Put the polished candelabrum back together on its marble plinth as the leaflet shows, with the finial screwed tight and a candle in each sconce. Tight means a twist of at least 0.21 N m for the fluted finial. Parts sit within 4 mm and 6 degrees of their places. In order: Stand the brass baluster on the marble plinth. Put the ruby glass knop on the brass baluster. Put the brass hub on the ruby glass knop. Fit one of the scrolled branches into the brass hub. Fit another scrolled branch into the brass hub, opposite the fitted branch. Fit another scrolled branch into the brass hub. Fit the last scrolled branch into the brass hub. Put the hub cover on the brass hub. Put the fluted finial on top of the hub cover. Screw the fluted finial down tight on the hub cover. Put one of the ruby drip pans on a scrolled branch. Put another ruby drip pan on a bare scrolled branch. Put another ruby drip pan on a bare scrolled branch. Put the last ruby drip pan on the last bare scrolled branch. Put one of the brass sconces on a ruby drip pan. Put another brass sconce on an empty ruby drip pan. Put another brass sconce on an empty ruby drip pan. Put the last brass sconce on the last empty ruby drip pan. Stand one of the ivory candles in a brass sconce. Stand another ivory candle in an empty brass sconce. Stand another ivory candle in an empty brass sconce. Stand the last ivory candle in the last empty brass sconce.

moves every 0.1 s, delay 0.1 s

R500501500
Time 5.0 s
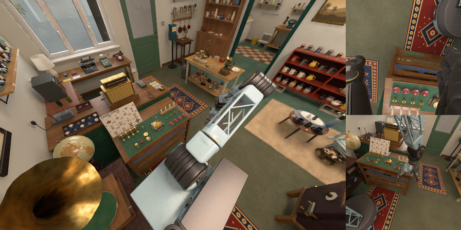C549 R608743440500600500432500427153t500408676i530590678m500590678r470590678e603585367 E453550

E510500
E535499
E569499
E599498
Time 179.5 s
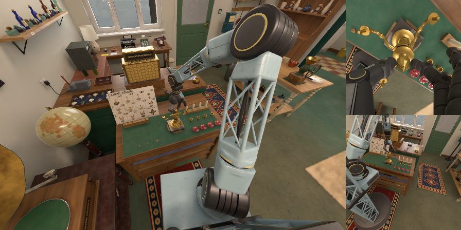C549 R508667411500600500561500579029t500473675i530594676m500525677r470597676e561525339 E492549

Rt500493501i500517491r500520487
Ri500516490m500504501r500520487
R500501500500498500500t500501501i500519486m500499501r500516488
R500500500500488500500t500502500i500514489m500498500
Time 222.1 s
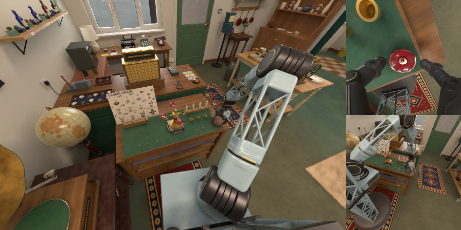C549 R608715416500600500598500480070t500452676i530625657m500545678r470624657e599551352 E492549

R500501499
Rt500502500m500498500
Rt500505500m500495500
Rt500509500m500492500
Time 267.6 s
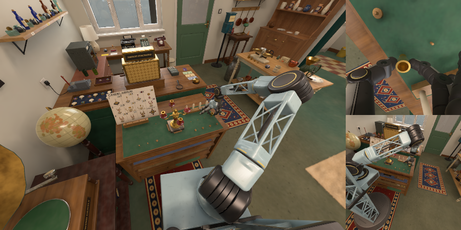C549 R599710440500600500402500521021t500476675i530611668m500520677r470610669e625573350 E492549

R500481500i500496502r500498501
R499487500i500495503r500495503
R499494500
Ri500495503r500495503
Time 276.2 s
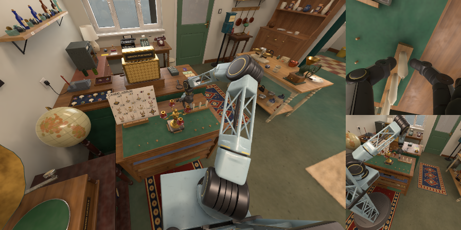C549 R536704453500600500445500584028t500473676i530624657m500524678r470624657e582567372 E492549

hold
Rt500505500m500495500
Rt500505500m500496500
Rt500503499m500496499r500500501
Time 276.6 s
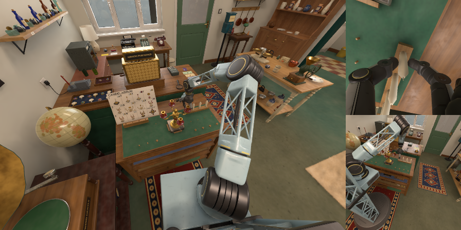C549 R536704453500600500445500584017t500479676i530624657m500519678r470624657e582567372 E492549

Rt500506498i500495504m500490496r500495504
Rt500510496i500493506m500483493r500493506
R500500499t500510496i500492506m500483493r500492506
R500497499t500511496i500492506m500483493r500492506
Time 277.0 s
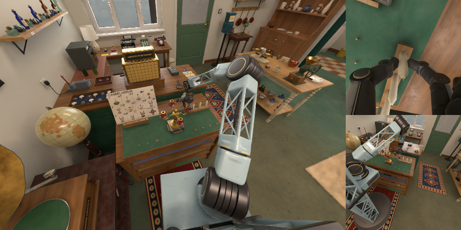C549 R536704453500600500445500583014t500480675i530618662m500517677r470618662e582567372 E492549

R500493500i500492506r500492506
R500489500i500492505r500492505
R500485500i500492505r500492505
R500482500i500492505r500492505
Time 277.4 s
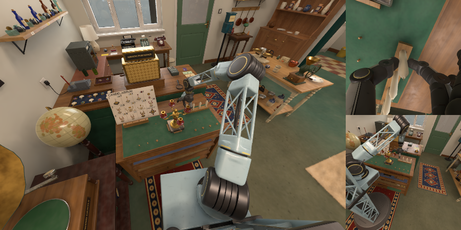C549 R536699453500600500445500584013t500480675i530608669m500517677r470608669e582564370 E492549

R500482500i500492505r500492505
R500487500i500492504r500492504
R500491500i500492504r500491504e502494496
Re502496497
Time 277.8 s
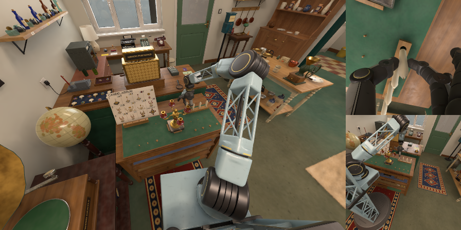C549 R536693453500600500445500583013t500480675i530598674m500517677r470598674e582561368 E492549

R500499500
hold
hold
R497495497
R493488494
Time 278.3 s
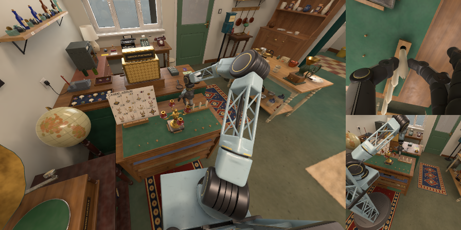C549 R536693453500600500445500584013t500480675i530595676m500517677r470595676e582560368 E492549

R488477488
R484468484e495475483
R480460481e494470478
R477457478e492469476
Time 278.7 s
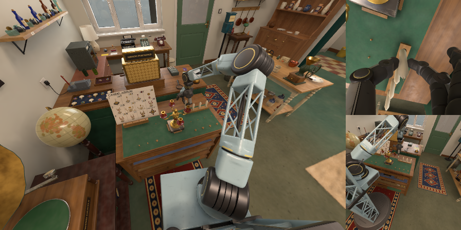C549 R531681447500600500445499583013t500480675i530595676m500517677r470595676e580550361 E492549

R475457476e490469475
R474458475e489470475
R473460474e489471475
R472462473500500500500e488473474
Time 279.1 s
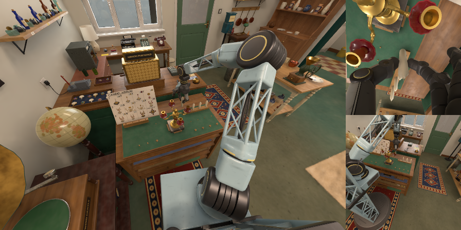C549 R520663437500600501445499584013t500480675i530595676m500517677r470595676e575538351 E492549

R469465471e487475474
R468467469
R466470468
R464475466
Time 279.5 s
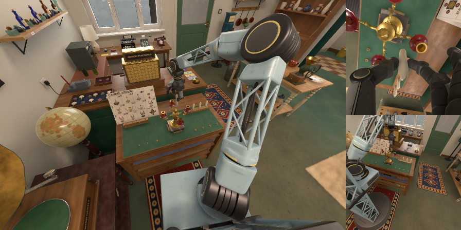C549 R507647425500600502445499584013t500480675i530595676m500517677r470595676e569527340 E492549

R463482465
R462488464e485486482
R464497466e487490487
R469505470e488494492
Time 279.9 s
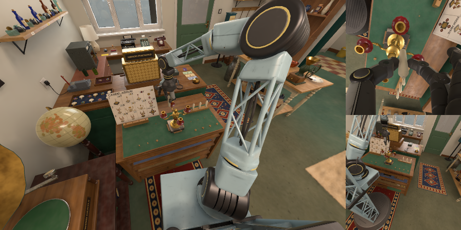C549 R491640409500600502445499584013t500480675i530595676m500517677r470595676e562521332 E492549

R479511480500500501500
R489513490
hold
R500504500
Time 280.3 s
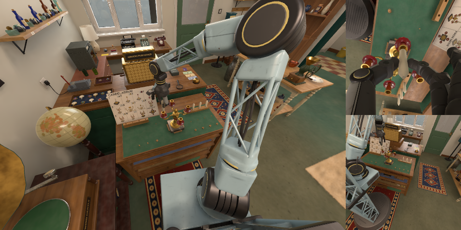C549 R483644402500600502445498583013t500480675i530595676m500517677r470595676e559521332 E492549

R500501500
hold
hold
R500503501
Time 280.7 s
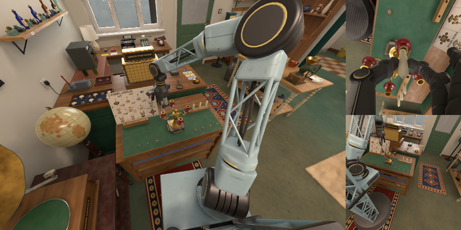C549 R483644402499600502445498584013t500480675i530595676m500517677r470595676e559521332 E492549

R500505501
R500507501
R500507500
R500506500
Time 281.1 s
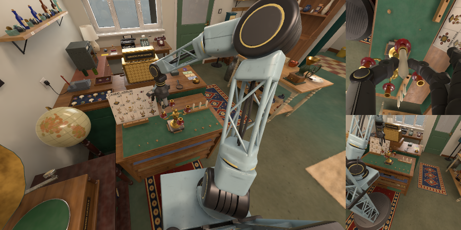C549 R483646402499600501445498584013t500480675i530595676m500517677r470595676e559522334 E492549

R500506500
R500507500
R500507500
R500507500
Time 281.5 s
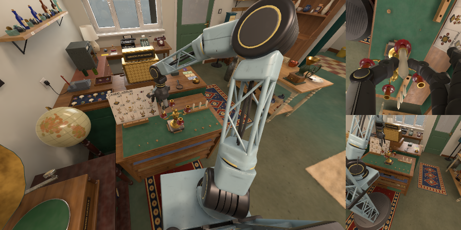C549 R483649402499600501445498584013t500480675i530595676m500517677r470595676e558523335 E492549

R500507500
R500506500
R500506500
R500506500
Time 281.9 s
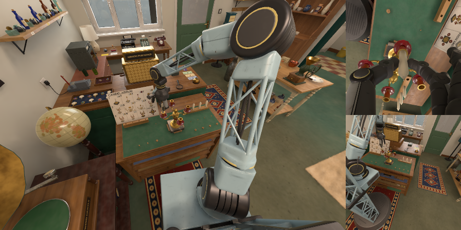C549 R483651403499600501445498584013t500480675i530595676m500517677r470595676e558523336 E492549

R500506501
R500504501
R500502500
hold
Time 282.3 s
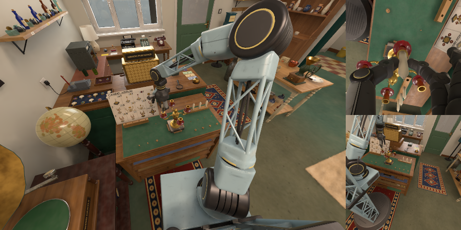C549 R483652403499600501445498583013t500480675i530595676m500517677r470595676e558524337 E492549

hold
Rt500508497i500499500m500488495
R500501500t500503499i500499500m500496499
Rt500499500i500501500m500501500
Ri500501500
Rt500499500
Rt500499500m500500499
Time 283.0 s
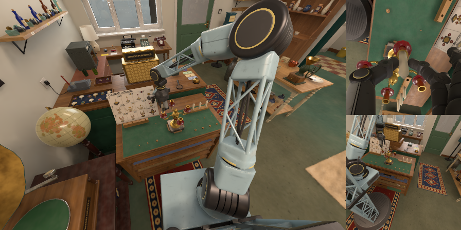C549 R483652403499600502445498584017t500479676i530596676m500519678r470595676e558524337 E492549

Rt500497500i500502499m500503500r500502499
Rt500492500i500511494m500508500r500511495
Rt500492500i500517490m500508500r500516491
Rt500495500i500516490m500505500r500516490
R500499500i500515489r500515490
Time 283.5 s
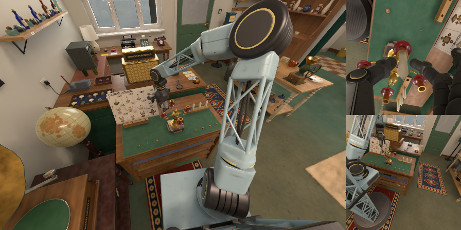C549 R483652403499600502445498583031t500472676i530608669m500526678r470607670e558524337 E492549

R500492500i500512491r500511493
R501482501r500508494
R506471504499500500500i500505496r500506495e507492487
R512468509i500503497e510493488
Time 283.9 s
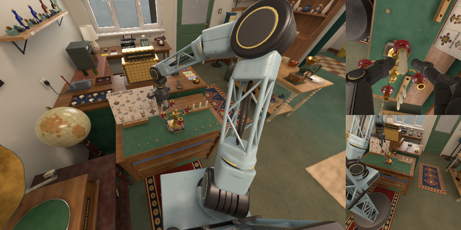C549 R483647403499600502445498583032t500471676i530622659m500526678r470621660e559522333 E492549

R524488521e514501499
R534512531i500502499e516510513
R540527537e518516521
R542528536e519517521
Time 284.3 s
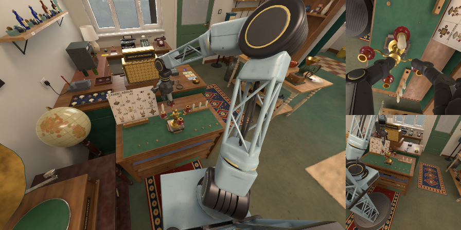C549 R494644413499600501445499583032t500471676i530626656m500527678r470624657e566525337 E492549

R541526534e519518520
R540526535e518519520
R541528536e517521520
R540528534500500499500e517522519
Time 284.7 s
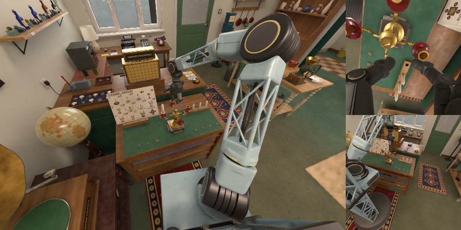C549 R512656428499600500445500584032t500471676i530625657m500527678r470624657e574534347 E492549

R540528533e517522519
R540529533e517522518
R541531532e517523517
R540532530e517525516
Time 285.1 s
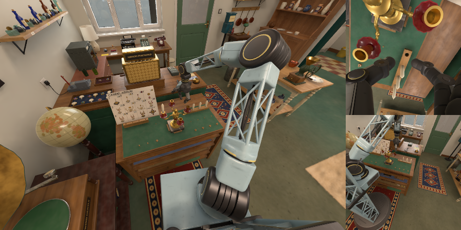C549 R529667442499600499445500584032t500471676i530625657m500527678r470624657e581545356 E492549

R540533529e517526516
R540534527e517527515
R538536525e515527515
R533536521e513526514
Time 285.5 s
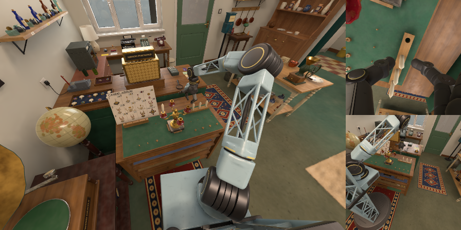C549 R546681454500600499445501584032t500471676i530625657m500527678r470624657e589558364 E492549

R522530515e508519510
R512522508e504512506
R503511503e501504502
R500504500
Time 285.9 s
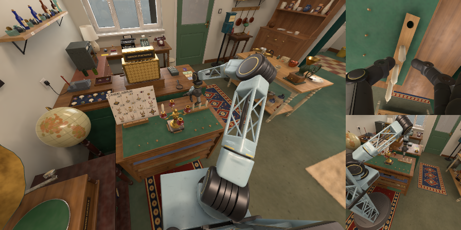C549 R554692460500600499445500583032t500471676i530624657m500527678r470624657e591566368 E492549

R500501499
hold
R500502500
R500507499
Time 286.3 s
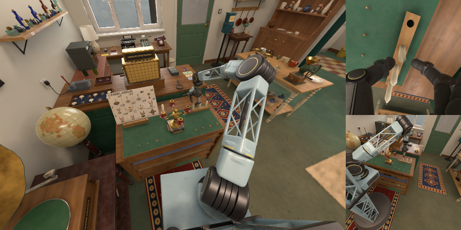C549 R554693460500600500445500584032t500471676i530624657m500527678r470624657e591565368 E492549

R499513498
R499520497
R499524498t500501500m500499500
R500522499
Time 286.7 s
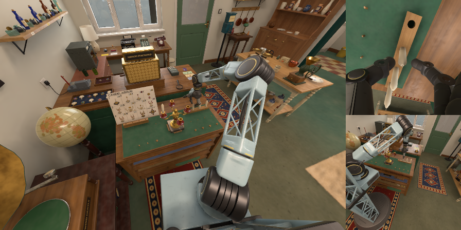C549 R554699459500600500445500584032t500471676i530624657m500526678r470624657e591569370 E492549

R500516500t500505499i500498501m500493499r500497502
R500509499t500502500i500500499m500499500r500501500
Rt500504499i500500499m500495499r500500501
Rt500500501i500503497m500502501r500502498
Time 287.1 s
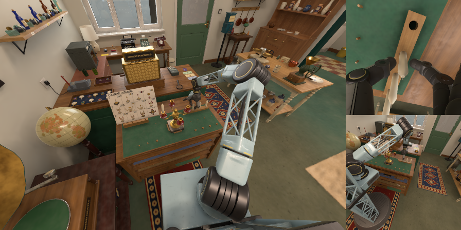C549 R554704458500600500445500584026t500474675i530620661m500523677r470623658e591571371 E492549

Rt500500501i500505495m500500501
Rt500503501m500498501
Rt500505500m500496500
Rt500506500m500495500
